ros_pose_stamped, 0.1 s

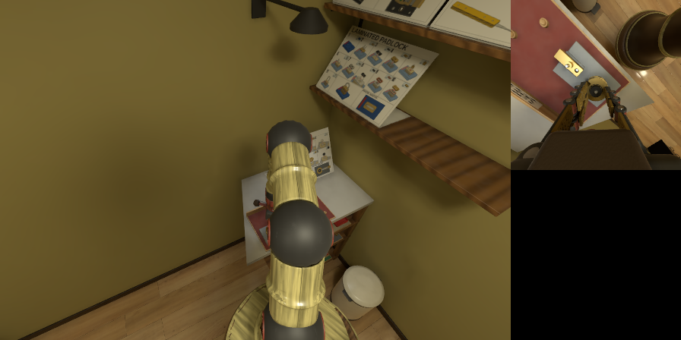R 346 -384 79, 0 0 -100, -39 92 0, 35. Base. Camera 28 123 1084, 45 -54 -71, -77 -64 0
pose: {position: {x: 0.3458, y: -0.3838, z: 0.0790}, orientation: {x: -0.200, y: 0.980, z: 0.000, w: 0.001}}
gripper: {position: 0.0350}
base: {forward: 0.0000, left: 0.0000, turn_left: 0.000}

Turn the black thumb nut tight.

pose: {position: {x: 0.3456, y: -0.3833, z: 0.0782}, orientation: {x: -0.411, y: 0.912, z: 0.001, w: 0.001}}
base: {forward: 0.0002, left: 0.0000, turn_left: 0.000}
